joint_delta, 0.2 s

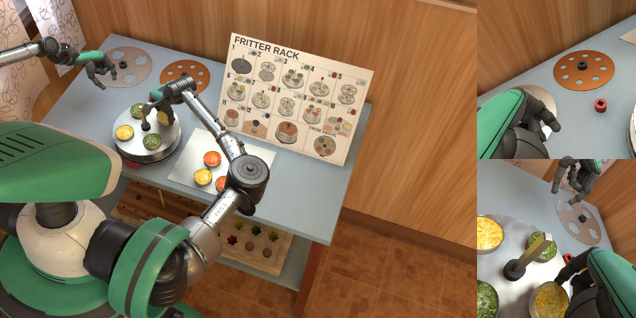R joints 88 14 -83 76 82 -55 -4, 551 108 90, 0 -1 -100, 42 91 -1, 32, tips 15 15 124, 15 78 125, 6 45 62, -10 42 56, -22 42 51. L joints -54 118 40 81 142 -35 -15, 590 339 96, -8 -40 -91, -99 17 1, 20, tips 15 -22 124, 15 -71 125, 6 -44 74, -10 -40 66, -21 -39 60. Torso joints 233. Base. Camera -187 -507 1213, 51 25 -83, 43 -90 -1

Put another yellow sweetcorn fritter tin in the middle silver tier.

R498499500498499502499485t501515498i501485497m500500500r500500500l500500500 L500500500500500500500499t500500501i500500500m500500500r500500500l500500500 B500500500
